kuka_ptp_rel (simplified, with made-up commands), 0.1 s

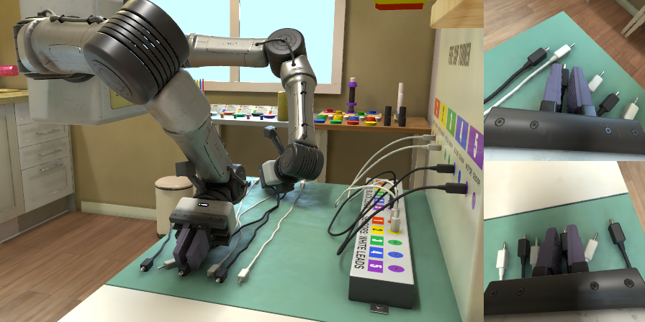R joints 93 39 -139 119 66 -112 1, 374 -375 24, -4 -89 -45, -100 4 0, 11. L joints 93 0 -138 84 127 -102 20, 394 113 22, -58 67 -46, 76 66 0, 11. Torso joints 380. Base. Camera 628 -980 323, -26 94 -22, 96 27 1

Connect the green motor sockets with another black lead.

R: PTP_REL {A1 2.21, A2 0.27, A3 -0.11, A4 1.23, A5 -0.92, A6 -0.21, A7 -2.11}
R: GRIP(0.0)
L: PTP_REL {A1 1.71, A2 0.49, A3 0.66, A4 1.22, A5 0.03, A6 1.33, A7 0.42}
L: GRIP(0.0)
SET_torso({t1 -1.2})
